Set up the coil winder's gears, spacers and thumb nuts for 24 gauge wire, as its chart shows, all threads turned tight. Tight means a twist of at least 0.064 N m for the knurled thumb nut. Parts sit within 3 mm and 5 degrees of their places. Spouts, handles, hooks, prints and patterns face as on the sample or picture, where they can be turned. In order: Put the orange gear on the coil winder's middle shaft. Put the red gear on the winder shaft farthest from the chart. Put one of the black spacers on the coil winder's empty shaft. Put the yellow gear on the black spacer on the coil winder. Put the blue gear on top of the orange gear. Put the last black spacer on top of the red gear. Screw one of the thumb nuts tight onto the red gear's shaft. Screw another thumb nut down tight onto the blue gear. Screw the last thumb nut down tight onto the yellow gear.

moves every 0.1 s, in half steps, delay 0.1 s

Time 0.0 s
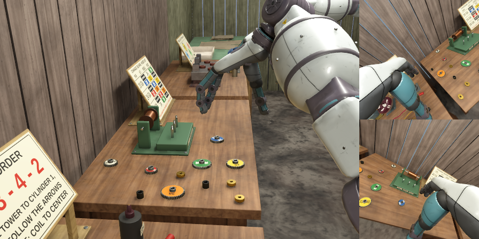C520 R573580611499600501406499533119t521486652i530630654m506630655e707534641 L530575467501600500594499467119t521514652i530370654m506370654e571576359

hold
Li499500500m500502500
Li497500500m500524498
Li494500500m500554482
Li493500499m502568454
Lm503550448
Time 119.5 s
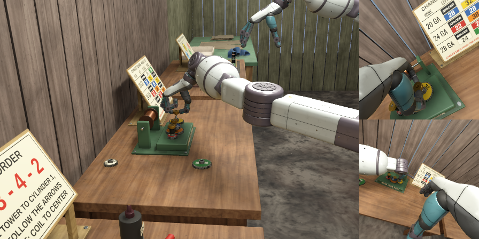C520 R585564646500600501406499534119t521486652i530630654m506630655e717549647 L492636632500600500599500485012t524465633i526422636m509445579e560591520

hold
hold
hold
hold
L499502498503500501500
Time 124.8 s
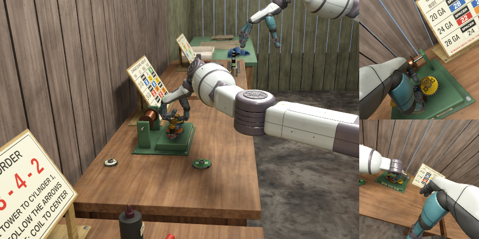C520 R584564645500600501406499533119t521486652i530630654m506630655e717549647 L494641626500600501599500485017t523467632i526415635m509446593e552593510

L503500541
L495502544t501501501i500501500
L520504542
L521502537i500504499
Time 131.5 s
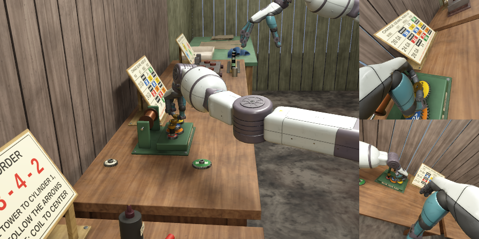C520 R585564646500600501406499534119t521486652i530630654m506630655e717549647 L491641633500600500557500418013t527466634i527421635m509446580e550598507

hold
Lt499503500i499497499
Lt499504500i499497500
hold
Lt499501500i499498501m500500504
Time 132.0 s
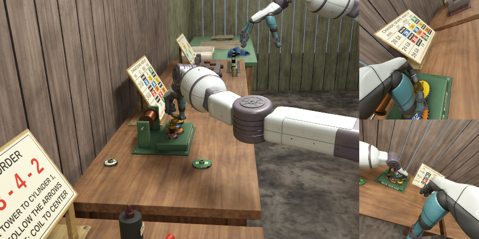C520 R585564646500600501406499534119t521486652i530630654m506630655e717549647 L491641633501600500557500418018t526470634i526418634m509446580e550598507

L501500502500498500500t499498500i500498501m500500507
L502500499500486500500i500498501m500501509
L502500499500476500500t499498500i500499500m500500508e499484498
L501500497500470500500m500499506
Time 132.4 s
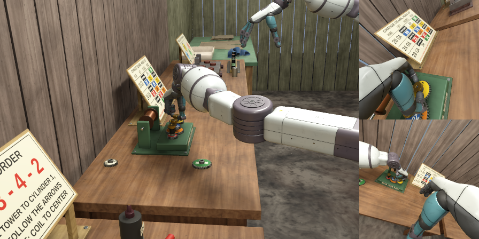C520 R585564646500600501406499534119t521486652i530630654m506630655e717549647 L491641633501600501563500422018t525469634i526416635m509447588e550596507

L502498499500468500500
L502502499498468501500
L502500499498470501500m500500501
L502500499500470500500
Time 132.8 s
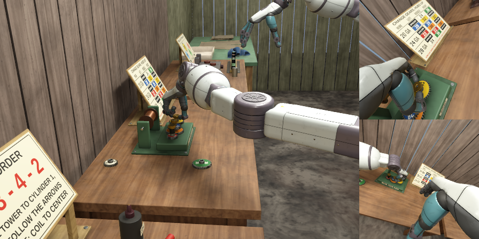C520 R585564646500600501406499534119t521486652i530630654m506630655e717549647 L491641633501600500579500438018t525468634i526416635m509445592e551594509

L502500499500470500500
L502500499498468501500
L502500499498468501500
L504500499500470500500
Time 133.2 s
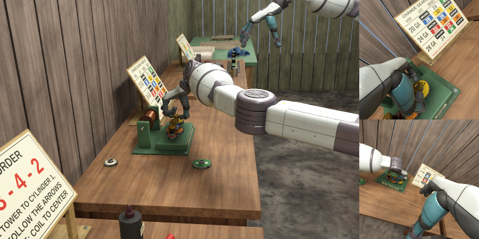C520 R585564646500600501406499534119t521486652i530630654m506630655e717549647 L492641633501600501591499458017t525468634i526416635m509446593e554592513

L501500497500470500500e518486522
L501500497498470501500
L504500499498472501500
L506500500498482501500
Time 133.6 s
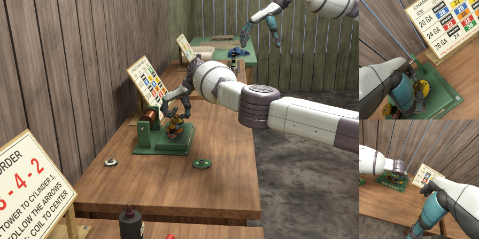C520 R585564646500600501406499534119t521486652i530630654m506630655e717549647 L492641632501600501598499481017t525468634i526416635m509446593e558591518

L511500501
L523500511
L532500525500500500500i500501500
L514502537
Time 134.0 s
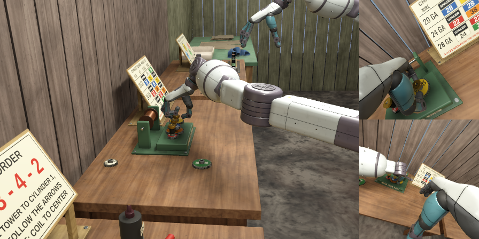C520 R585564645500600501406499534119t521486652i530630654m506630655e717549647 L494641633501600500599499484020t525468634i525411636m509446593e560591520

L489502542i500506499
L465502522i500504499
L449502494i500501500
L461500471
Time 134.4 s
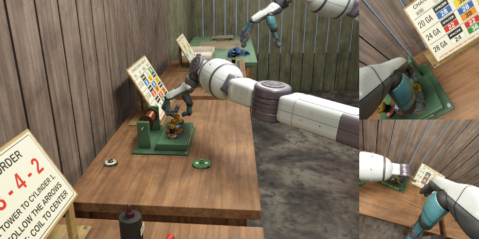C520 R586564646500600501406499534119t521486652i530630654m506630655e717549647 L492641639501600500599499484017t525468634i525416635m509446593e571593532

L497498465i500499500
L515498463t497499499
L513500475t496498499
L507500489t496498499e484492476
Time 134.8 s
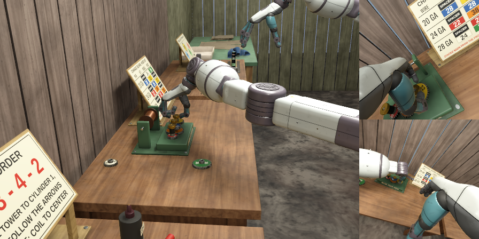C520 R585564645500600501406499534119t521486652i530630654m506630655e717549647 L491641632500600500599500485019t525470634i525415635m509446593e560592520

Lt497498499
Lt499499499
Lt501500500
hold
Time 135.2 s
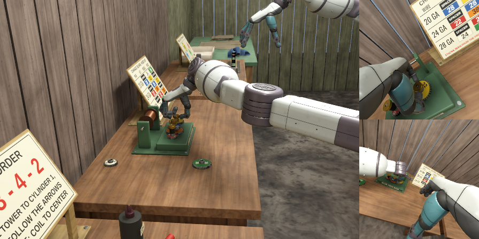C520 R585564646500600501406499534119t521486652i530630654m506630655e717549647 L491641632500600500599500484018t523468633i525415635m509446593e559591520

Lt501498500i500503500
L501500502t501495500i501505500
L501500504500504500500
L501500504500514500500t501501500i501505500
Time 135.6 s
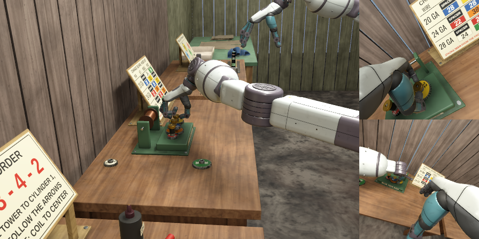C520 R585564646500600501406499534119t521486652i530630654m506630655e717549647 L492641632501600500599499484015t523467633i526418635m509446593e559591520

L498500501500524500500i499500500
L496500499500532500500t501496498i501506498m500500499
L498500501500536500500t501487495i502511494m500500496
L500498500502538499500t502481492i504517491
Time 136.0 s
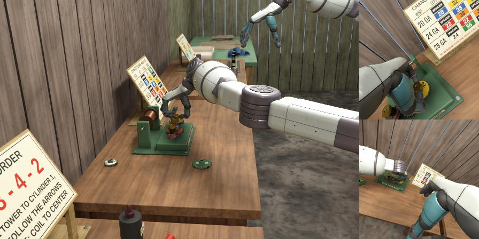C520 R585564646500600501406499534119t521486652i530630654m506630655e717549647 L491642633500600500593500463012t525466633i526422635m509446591e555592514

L498498501502540499500i503516492m500500496
L498498501502540499500t501482493i503517492m500500496e480506473
L498498501502534499500m500500496
L500500500500488500500m500500496
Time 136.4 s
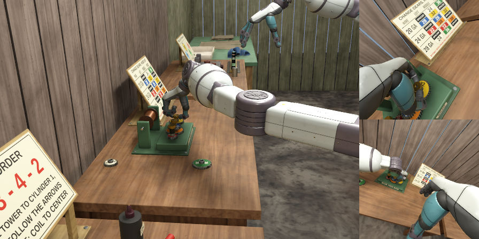C520 R585564646500600501406499534119t521486652i530630654m506630655e717549647 L492641633500600500579500439010t527464633i527423634m509446586e551594509

Lm500500496
hold
Li502516493m500500496
hold
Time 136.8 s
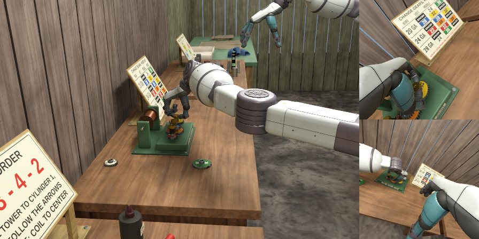C520 R585564646500600501406499534119t521486652i530630654m506630655e717549647 L492641634500600500585500448009t524464633i528423634m509445582e552593511

L494500494500504500500
L494500494500514500500m500499498
L493500492499522498500
L493500492499526498500
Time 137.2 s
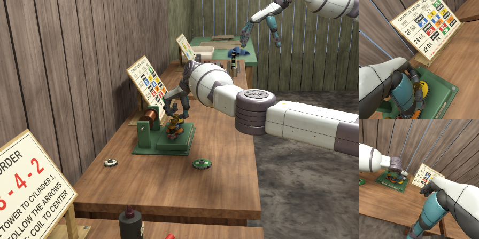C520 R585564646500600501406499534119t521486652i530630654m506630655e717549647 L492641634500600500582500442010t525464633i528423634m509445579e551594509

L494500494500526500500
L494500494502526499500
L494500494502524499500
L499500498500494500500
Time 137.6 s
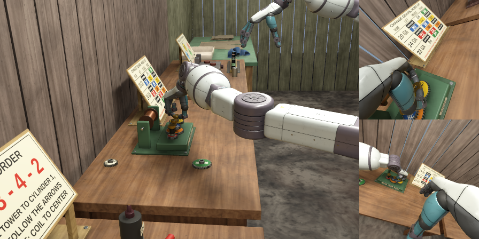C520 R585564646500600501406499534119t521486652i530630654m506630655e717549647 L492641634500600500569500428010t528464633i527423635m509444578e550596507

L499500498
hold
hold
hold
